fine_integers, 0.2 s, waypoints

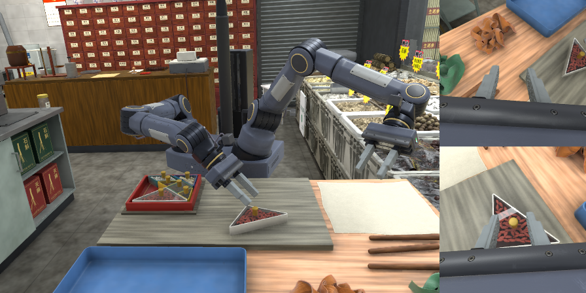R 525 304 102, 5 76 -65, 100 -7 -1, 40. L 485 590 199, 73 -35 -59, -44 -90 0, 40. Camera 1281 583 538, -85 -40 -34, -41 91 -5
52523,30435,10168,-17819,-16521,-8128,4020,48527,58980,19928,25656,-5951,13026,4042

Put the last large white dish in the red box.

52503,30705,9415,-17822,-16518,-8132,4020,48534,59010,19905,25657,-5953,13023,4042
